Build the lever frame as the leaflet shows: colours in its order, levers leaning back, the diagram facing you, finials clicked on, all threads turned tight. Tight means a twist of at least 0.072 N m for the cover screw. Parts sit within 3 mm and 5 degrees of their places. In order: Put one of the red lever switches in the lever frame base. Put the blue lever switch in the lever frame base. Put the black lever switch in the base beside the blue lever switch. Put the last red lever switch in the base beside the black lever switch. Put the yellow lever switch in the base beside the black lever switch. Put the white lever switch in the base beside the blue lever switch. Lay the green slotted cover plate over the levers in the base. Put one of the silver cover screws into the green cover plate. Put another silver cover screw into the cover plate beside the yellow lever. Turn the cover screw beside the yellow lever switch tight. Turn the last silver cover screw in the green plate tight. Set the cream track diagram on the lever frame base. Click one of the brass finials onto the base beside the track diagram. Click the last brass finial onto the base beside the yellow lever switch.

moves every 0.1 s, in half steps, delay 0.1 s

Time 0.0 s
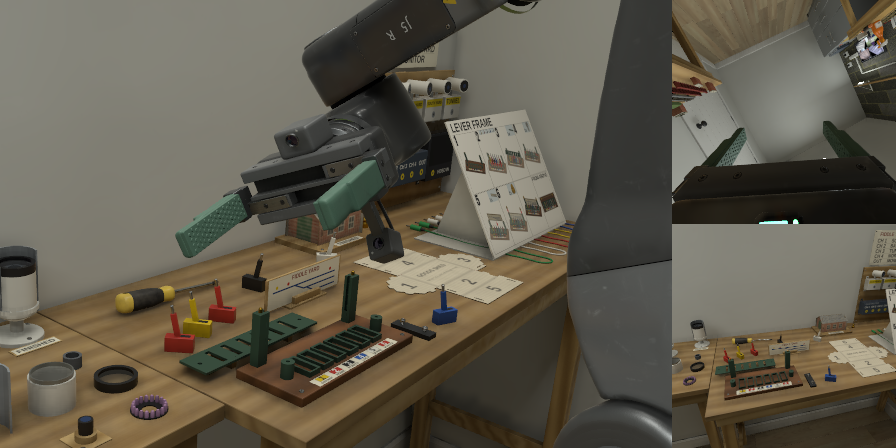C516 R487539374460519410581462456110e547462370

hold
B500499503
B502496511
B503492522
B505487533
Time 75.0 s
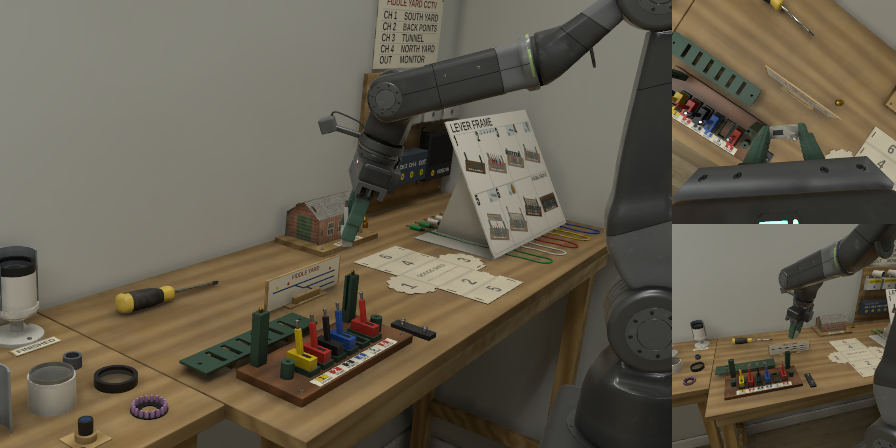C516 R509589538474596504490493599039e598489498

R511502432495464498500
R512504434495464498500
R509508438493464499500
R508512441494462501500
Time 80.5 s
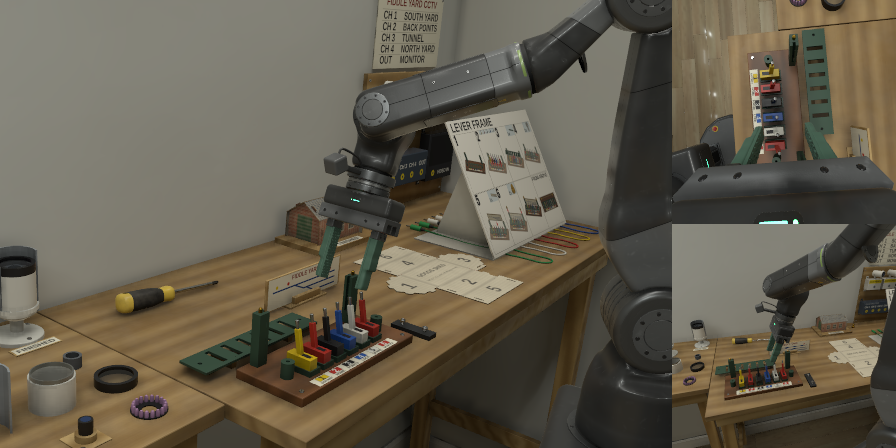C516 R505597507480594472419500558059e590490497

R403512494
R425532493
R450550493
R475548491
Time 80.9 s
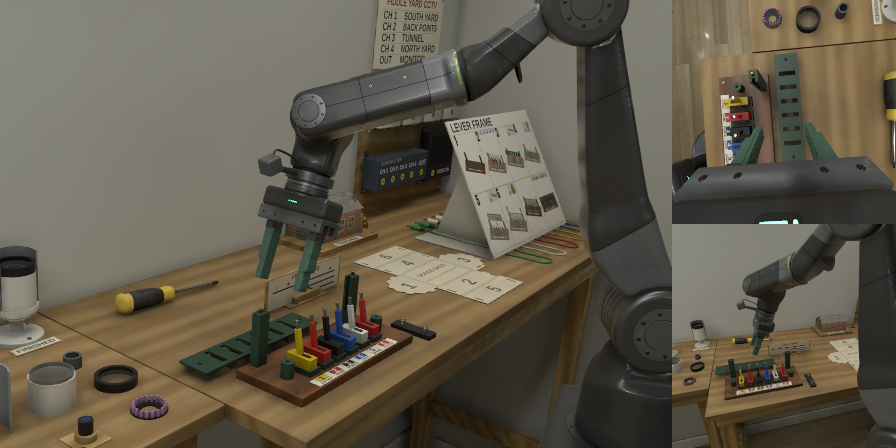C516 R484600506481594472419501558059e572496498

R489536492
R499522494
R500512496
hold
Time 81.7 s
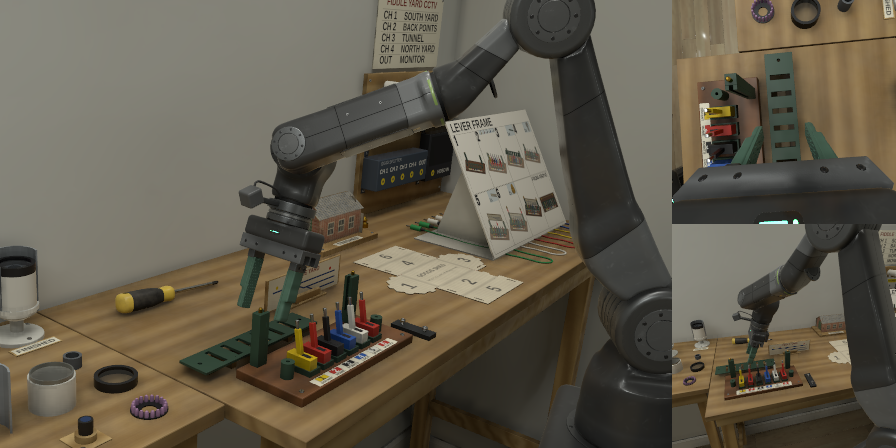C516 R480610504480594472419500558059e564499498

hold
hold
hold
R503496501
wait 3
R499518494
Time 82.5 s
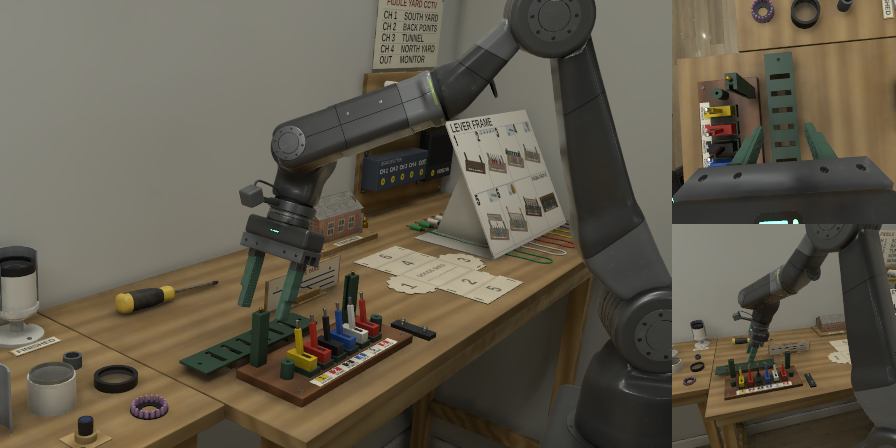C516 R480609504480594472419500558059e564499498

R495536487
R494542485
R495536487
R498526492
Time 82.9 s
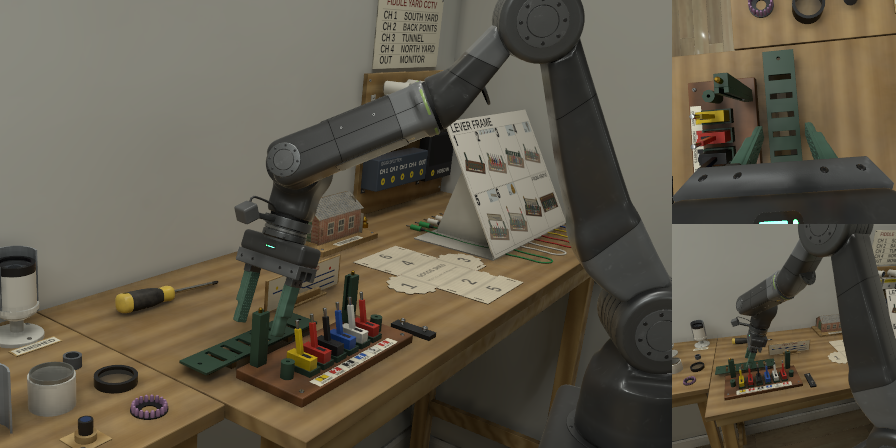C516 R479616502480594472419500558059e560502498

R500514496
R501504497
hold
hold
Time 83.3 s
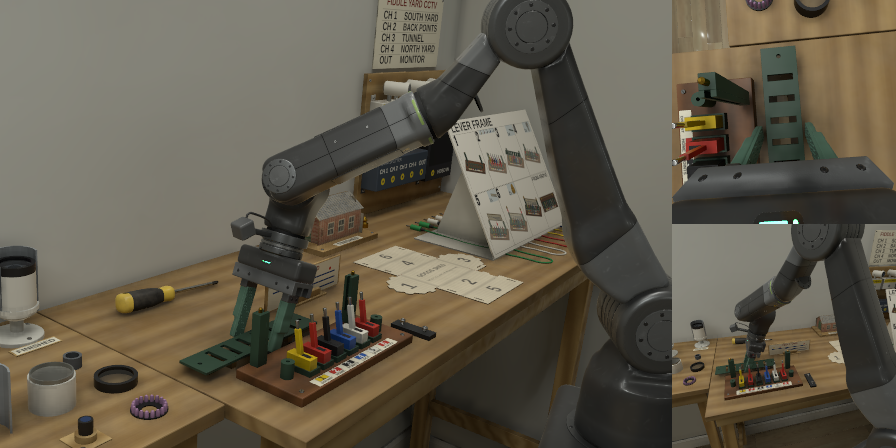C516 R478620500480594472419500558059e558503497

R501498502500500500460
R501498502500500500460
R503500501501500502460
hold
R502498499500500500500
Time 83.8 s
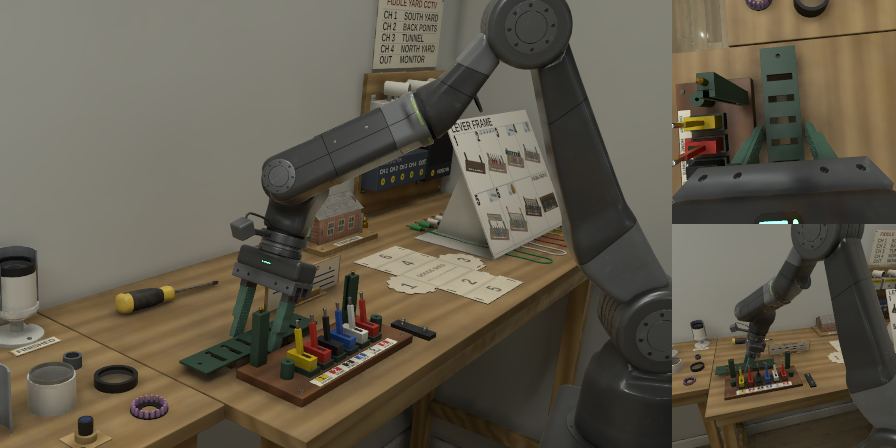C516 R478620500480594472419500558059e558503497

hold
R502498499500500500460
R503498501500500500490
R503498501500500500490
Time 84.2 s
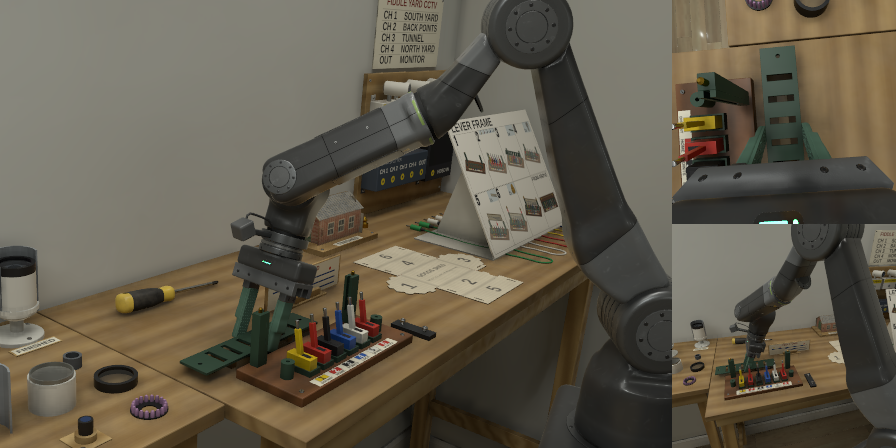C516 R478620500480594472419500558049e558503497

R503498501500500500490
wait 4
R500480500
R500460500
R503438501
R504426500
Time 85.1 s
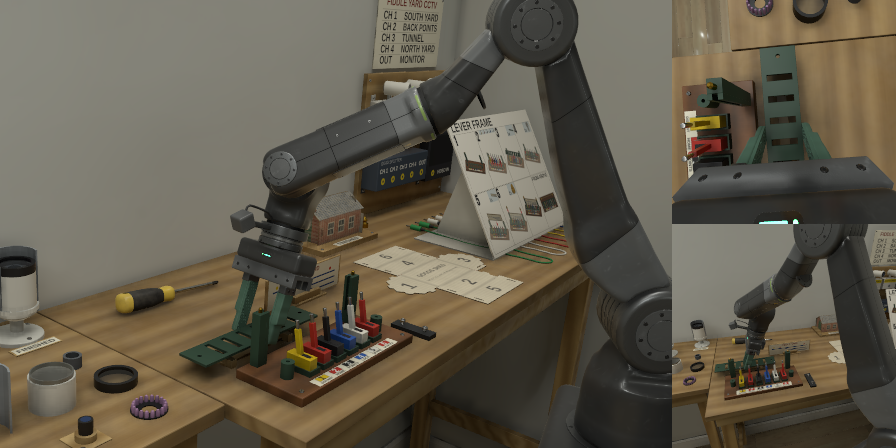C516 R478616500480594472419500558049e560502497

R503418501
R504418500
R528432496
R555452492
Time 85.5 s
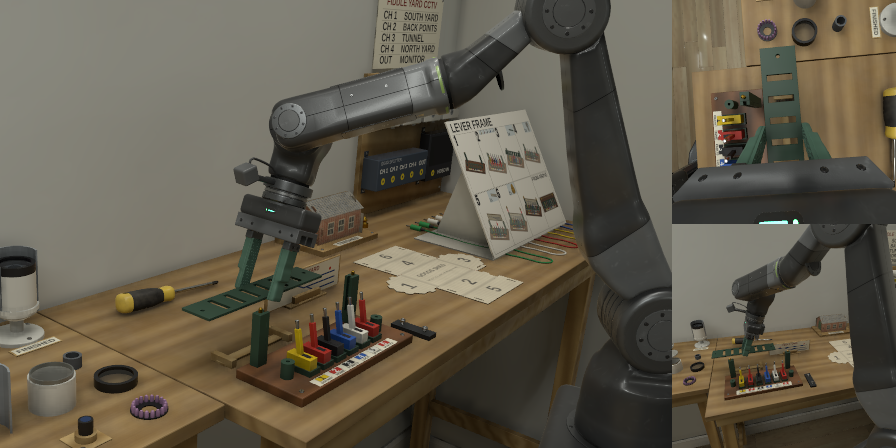C516 R479599500480594472419500558049e569497496

R579480491
R593504490
R593514490
R584516490
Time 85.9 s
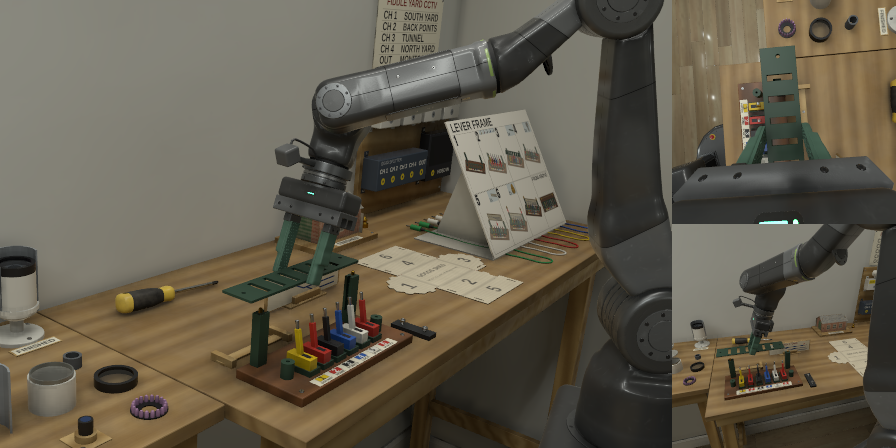C516 R494594498480594472419500558049e584492495

R557520491
R529522495
R511518499
R503512501
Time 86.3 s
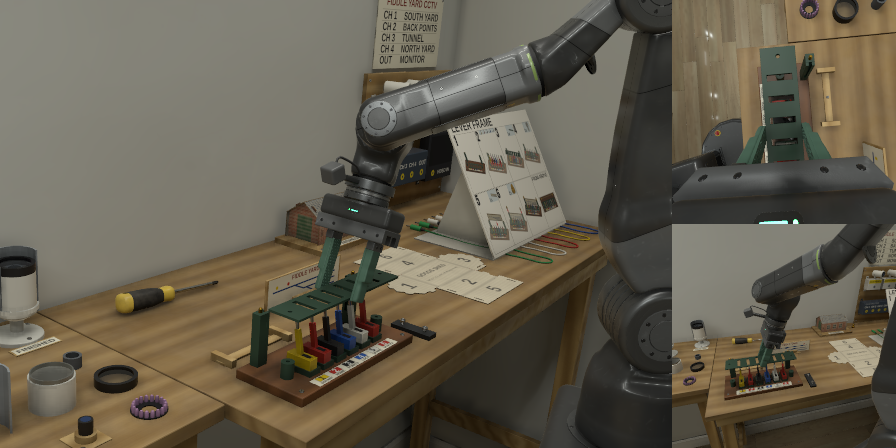C516 R507598497480594472419500558049e593489495

hold
hold
hold
R503502501
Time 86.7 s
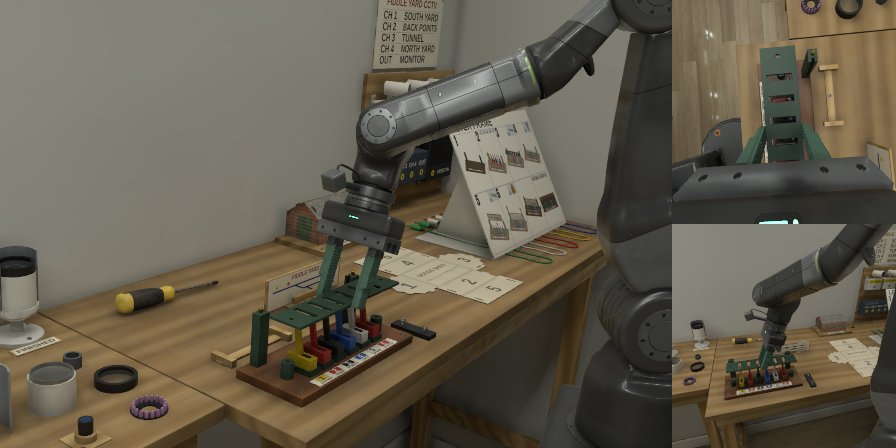C516 R507600497480594472419500558049e592490495

R503506501
R500510500
R500510500
R503510501
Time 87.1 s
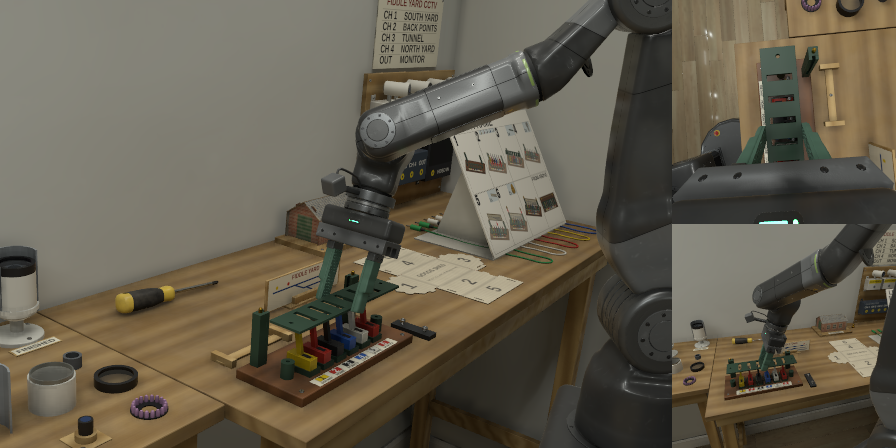C516 R507602497480594472419500558049e591490495

R503510501
R500510500
R500510500
R502510499
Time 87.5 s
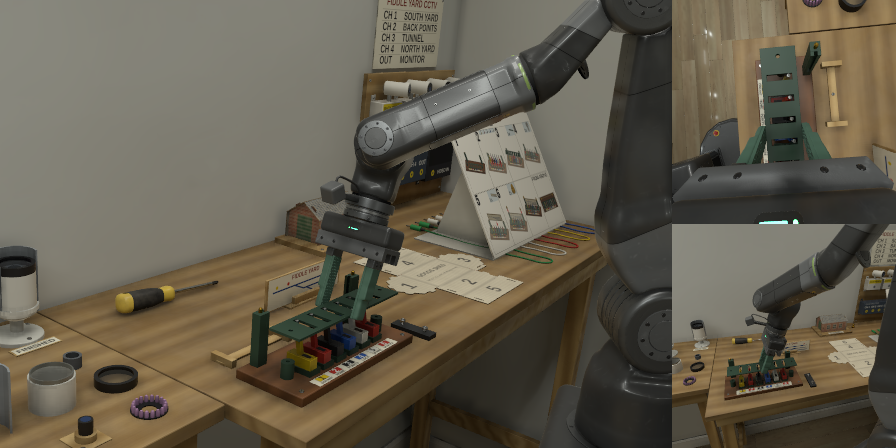C516 R507604497480594472419500558049e589490495

R503510501
R501510502
R500510500
R502510499
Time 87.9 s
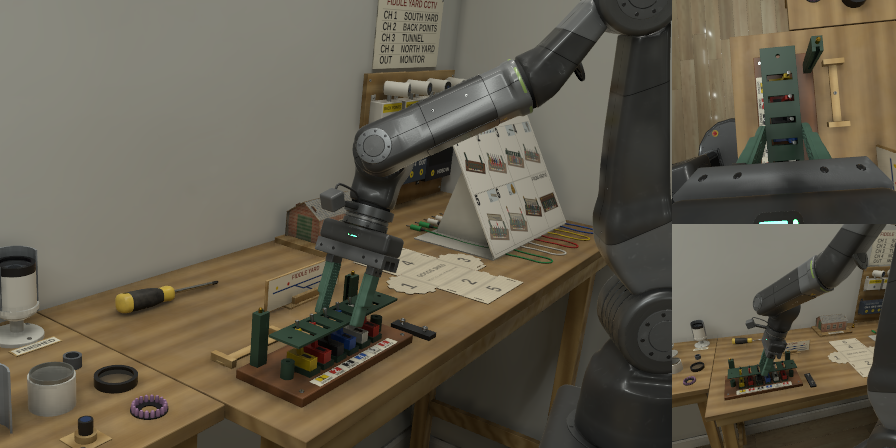C516 R507607497480594472419500558049e587491495

R502510499
R503510501
R503508501
R501508502
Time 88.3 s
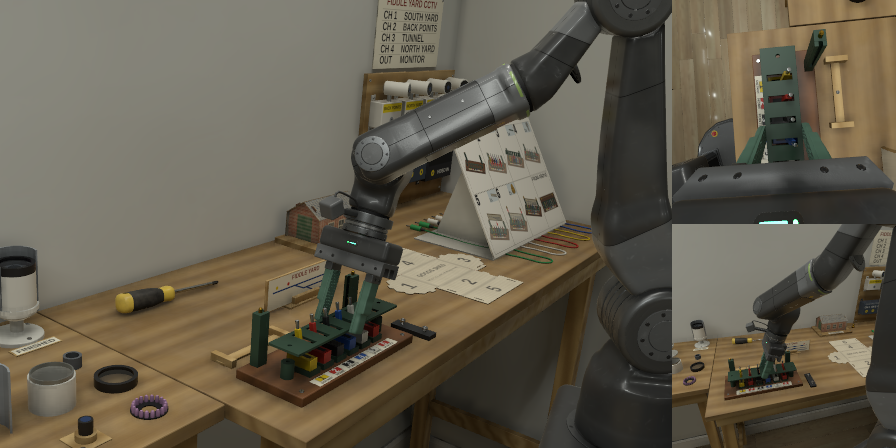C516 R508610497480594472419500558049e586491495

R500510500
R500510500
R502510499
R503510501
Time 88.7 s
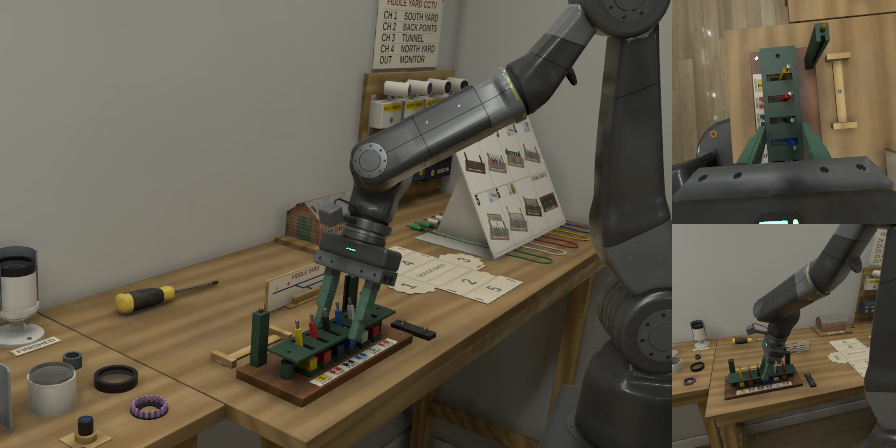C516 R507612497480594472419500558049e584492495

R501508502
R500506500
hold
hold
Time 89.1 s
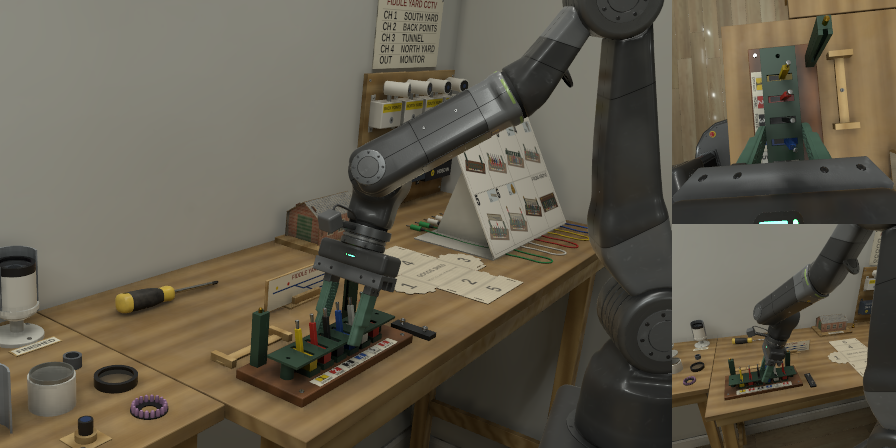C516 R507614497480594472419500558049e582492495

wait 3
R503498501500500500510
R503498501500500500509
hold
hold
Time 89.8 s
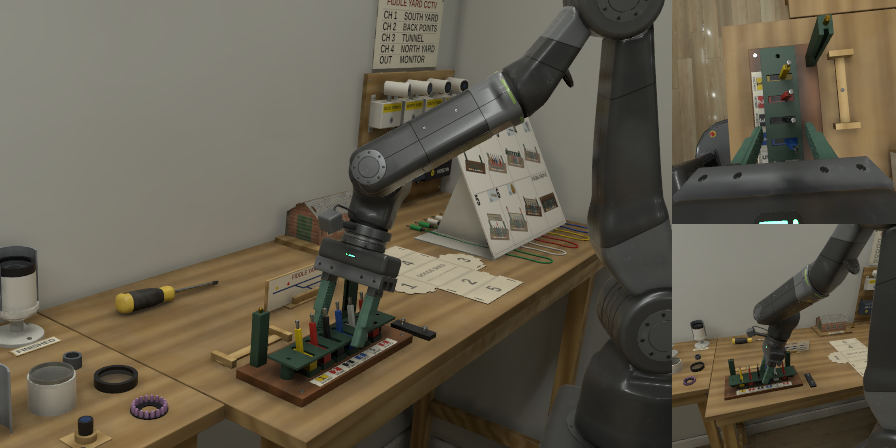C516 R507614497480594472419500558059e582492495

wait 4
R500482500
R500464500
R503446501
R504436503502500499464
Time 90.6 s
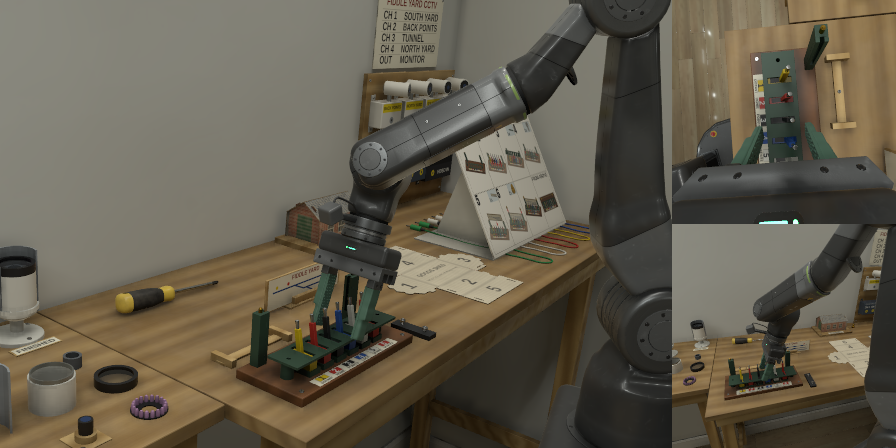C516 R507610497480594472419500558058e585491495

R515434515505500497500
R527442533509500495500
R546464555513502491500
R559486575514502488500
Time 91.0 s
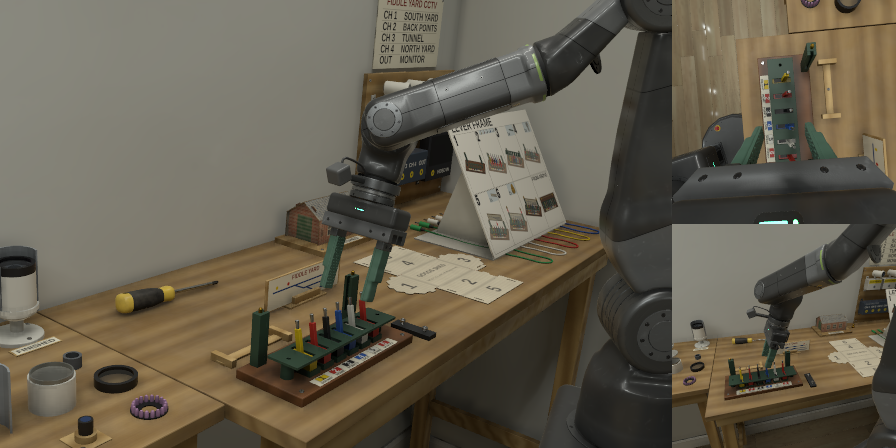C516 R510596500482595476419499558058e596489495

R566498582516500487500
R569504583517500489500
R568516581518500488500
R560530576520500487500
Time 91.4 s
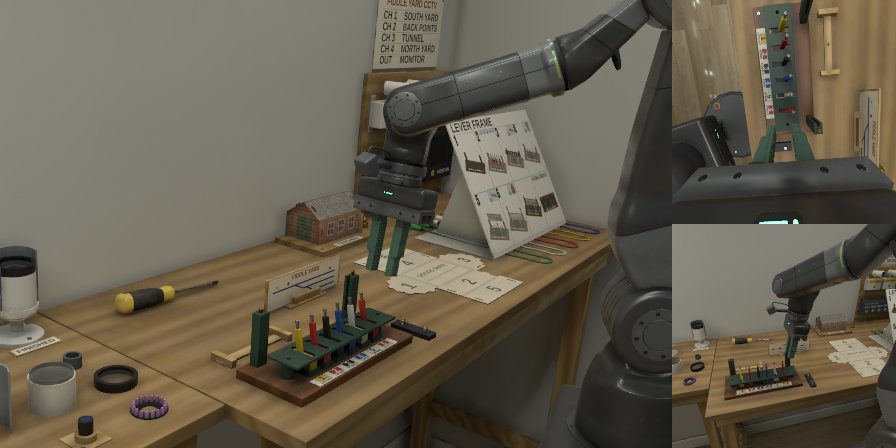C516 R524595517490599487419500559022e603488496

R543552554518500488500
R525566529513500491500
R509558511508500493500
R502542504
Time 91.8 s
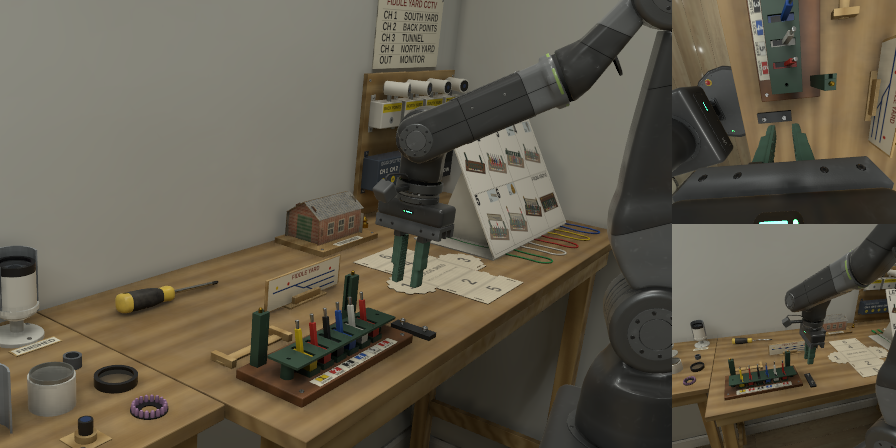C516 R534605529499600498419500559022e599488497

R502526499
R502514499
hold
hold
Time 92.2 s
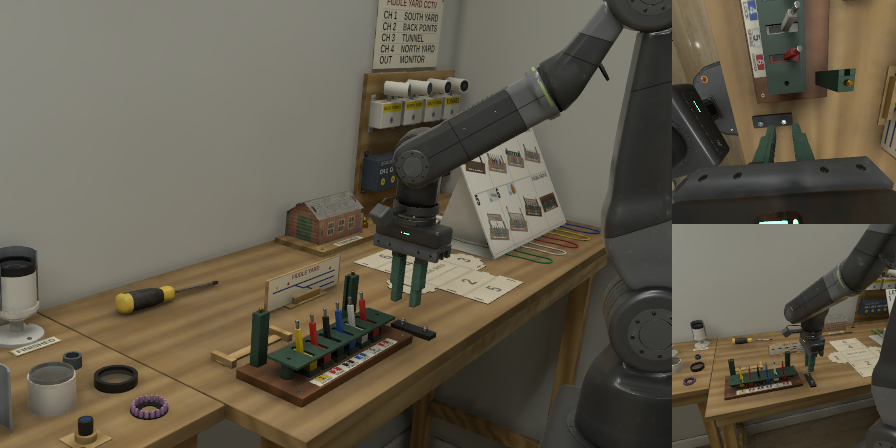C516 R534612530500600500419500559022e594489499

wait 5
R500502500
hold
hold
hold
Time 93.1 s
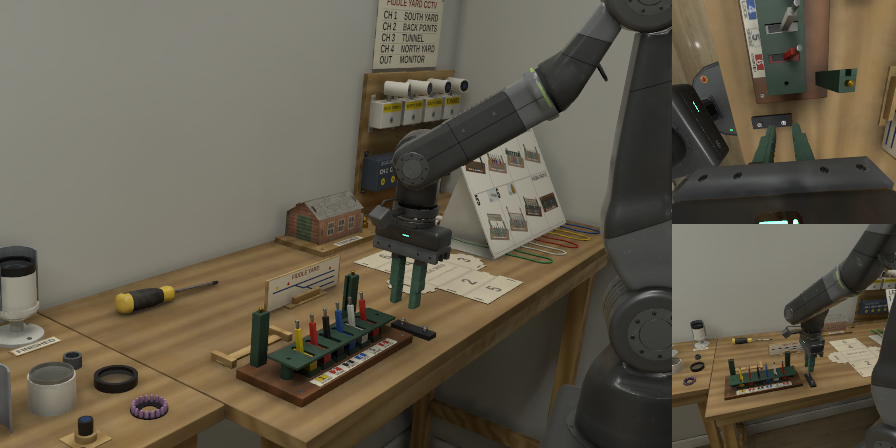C516 R534612530500600500419500559022e593489499

R502512499
R502526499
R500530500
R500526500
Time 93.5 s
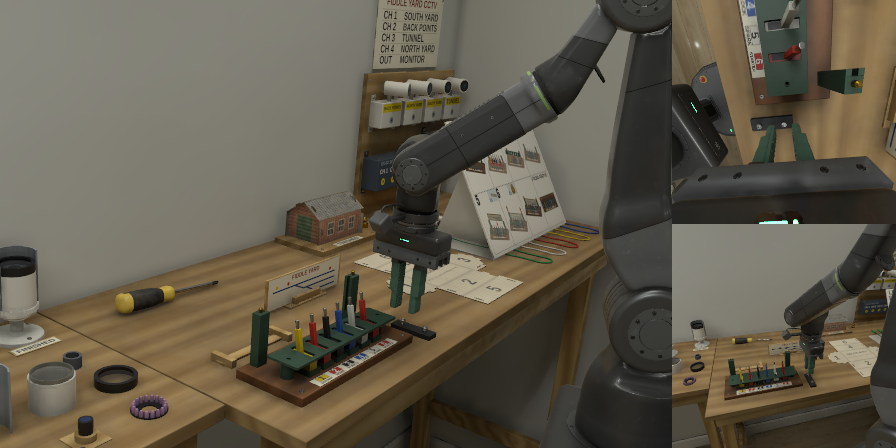C516 R534615530500600500419500559022e591490499

R502518499
R502510499
hold
R501500502
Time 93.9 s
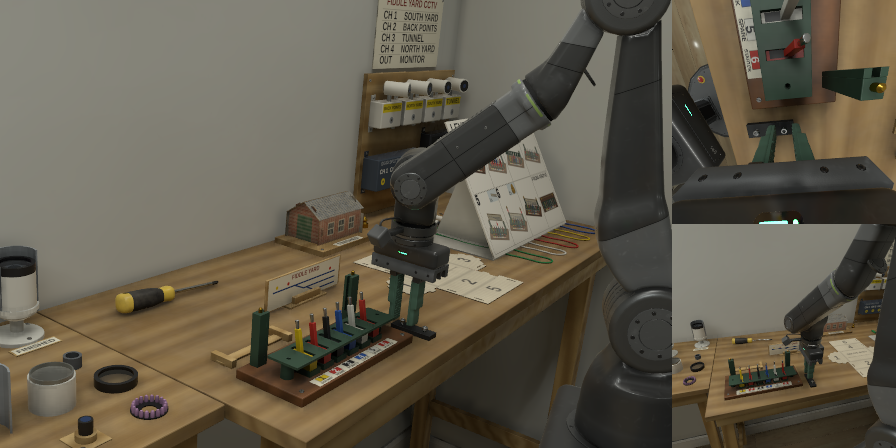C516 R534619530500600500419500559022e587491500

R501500502500500500478
R500500500
hold
hold
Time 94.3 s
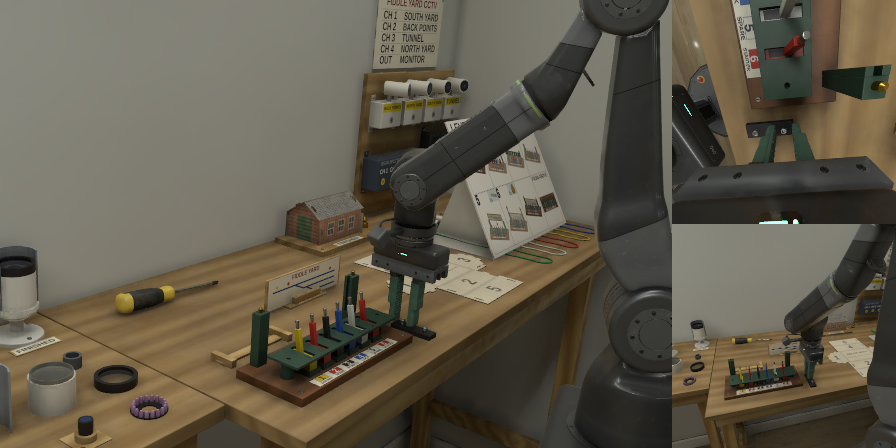C516 R534619530500600500419500559022e587491500

hold
hold
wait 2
R502482499501498502500
R501464497501494502500
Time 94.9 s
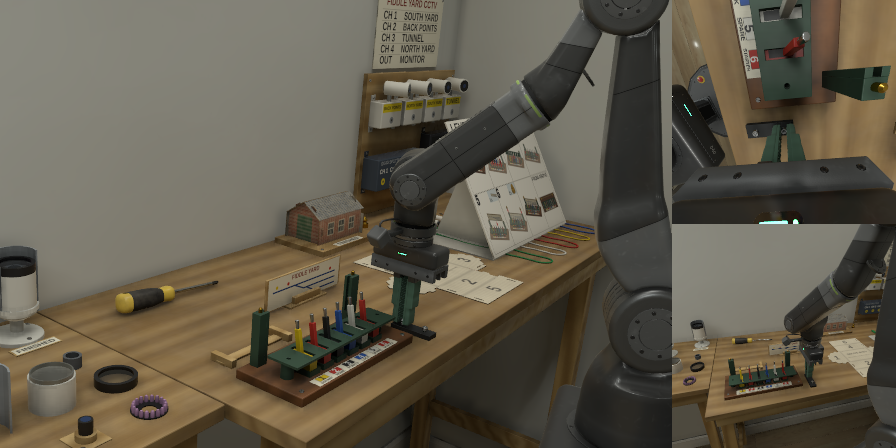C516 R534619530500600500419500559008e587491500

R496460493500482500500
R489464488499472498500
R480470481500468500500
R477476474500466500500
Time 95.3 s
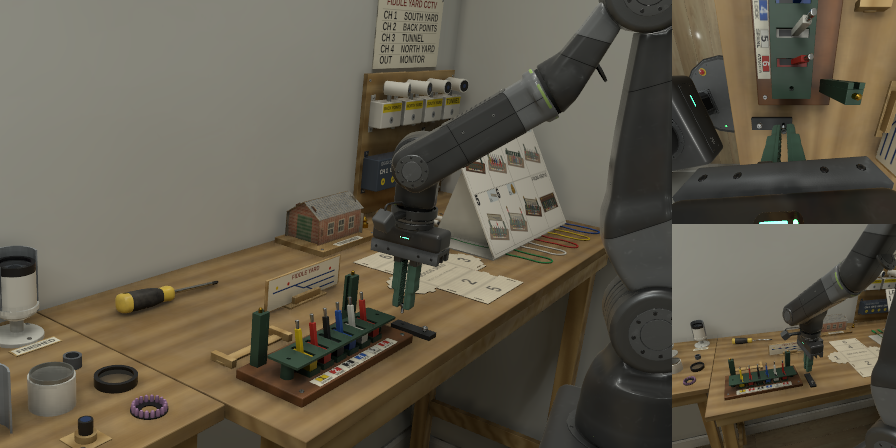C516 R533612528500600500412500548008e593490498

R473480472500464500500
R472482470500466500500
R473482472500468500500
R476486472500472500500
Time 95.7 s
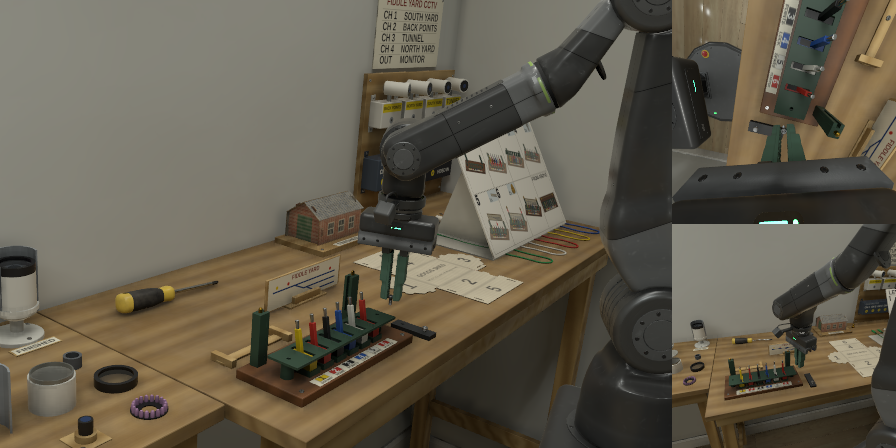C516 R527607522500600500403500524008e594489496

R482500480498480501500
R490512490498490501500
R496516497500496500500
R502512499
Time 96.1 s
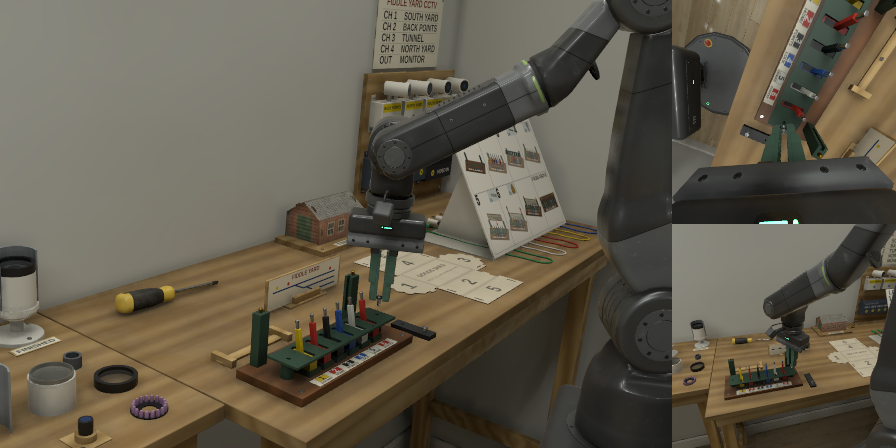C516 R523607518500600500400500508008e591490496

R502506499
hold
hold
hold
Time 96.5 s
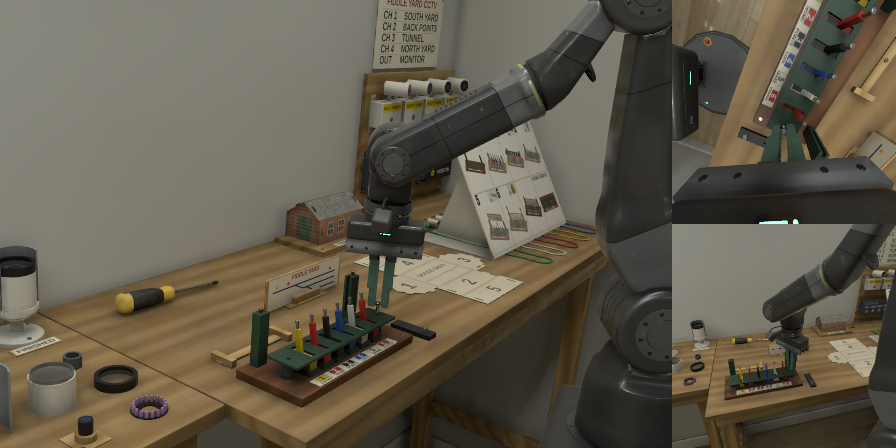C516 R522608518500600500400500508008e590490496

hold
R501500502
R501506502
R501510502
R501510502
R502508499
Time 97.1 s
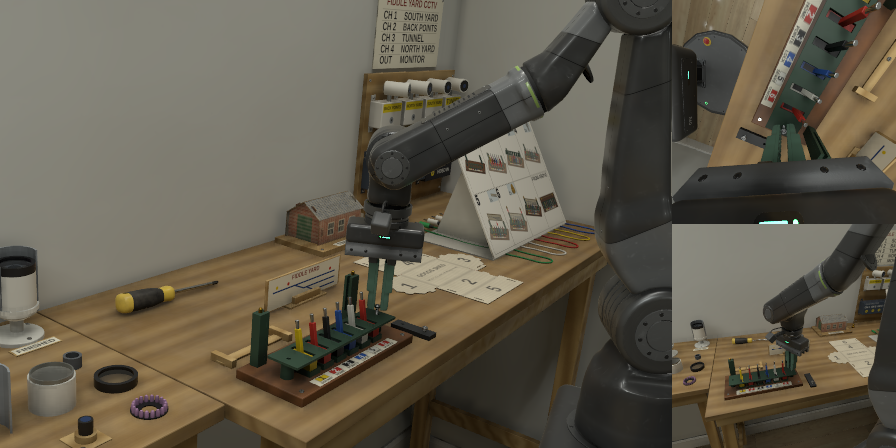C516 R522610518500600500400500508008e589490496

R502508499
R502506499
hold
hold
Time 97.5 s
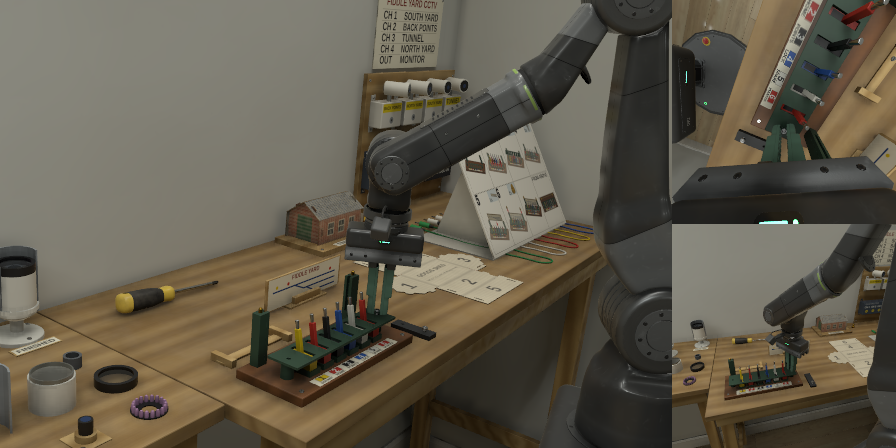C516 R523611518500600500400500508008e588491496

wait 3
R500500500500546500500
R500500500500590500500
R500500500500606500500
R500498500498608501500
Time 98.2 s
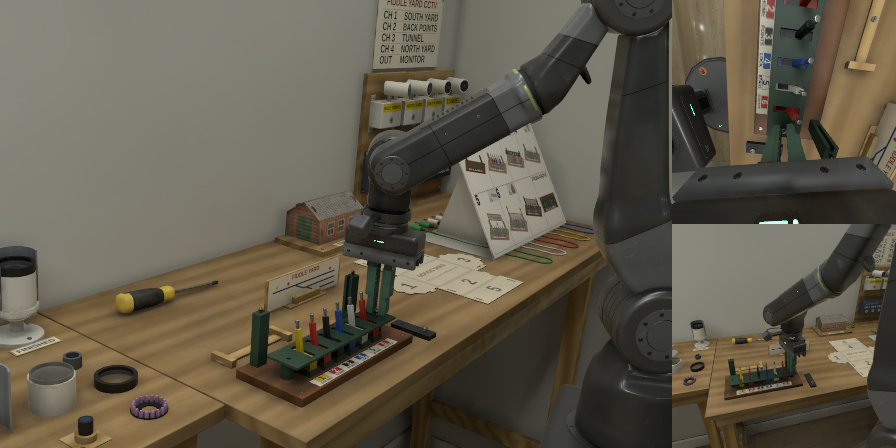C516 R523611518500600500413500549008e587491496

R500498500498606501500
R500498500500606500500
R500498500500608500500
R500498500500608500500
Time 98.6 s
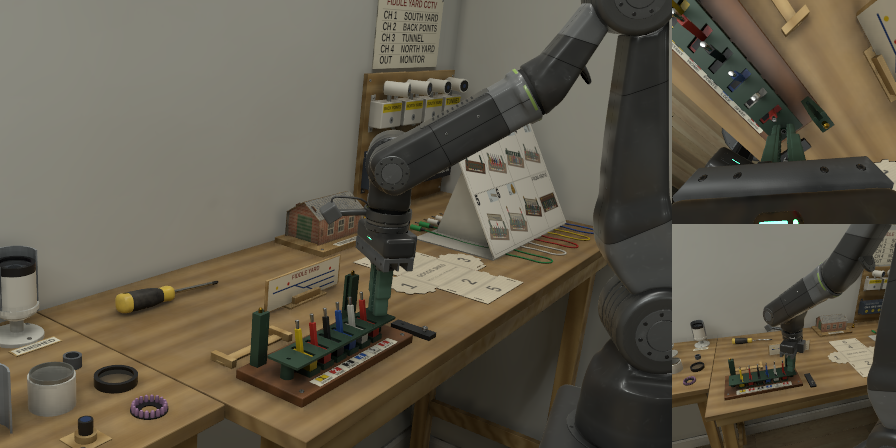C516 R523611518500600500477500597008e588491496

R500498500500608500500
R500498500501608502500
R500498500501606502500
R500498500500606500500
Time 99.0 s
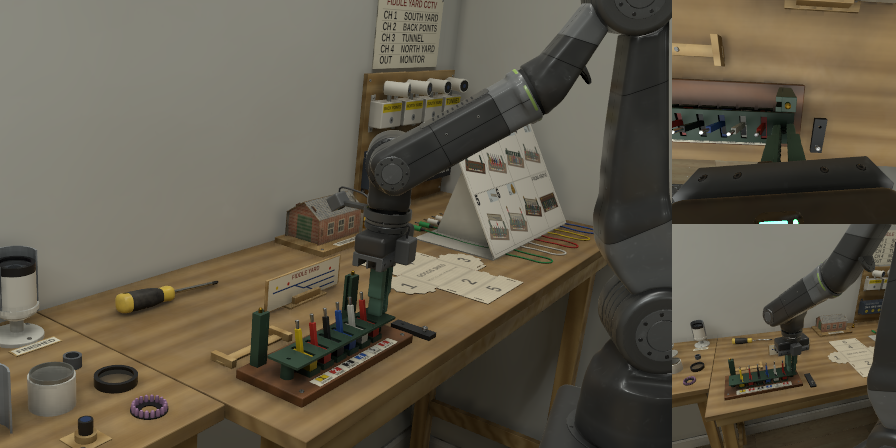C516 R523611518500600500556500583008e587491496

R501498502498608501500
R501498502498608501500
R501498502500608500500
R501498502500608500500
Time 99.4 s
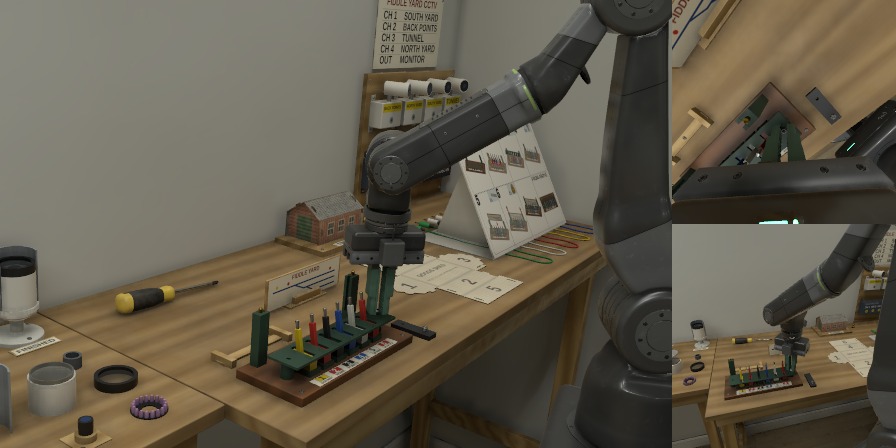C516 R523612518500600500599500516008e587491496

R501498502500606500500
R501498502500606500500
R501498502500608500500
R501498502500608500500
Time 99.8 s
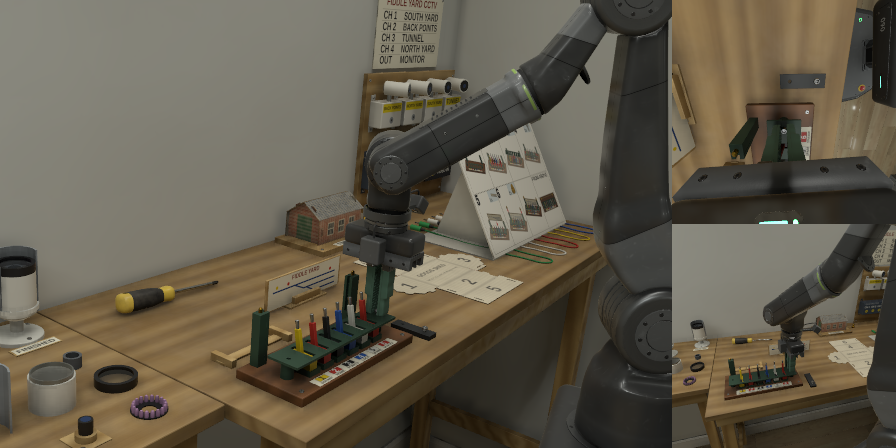C516 R522612518500600499579500439008e587491496

R503498501500608500500
R503498501500600500510
R503498501500562500507
hold
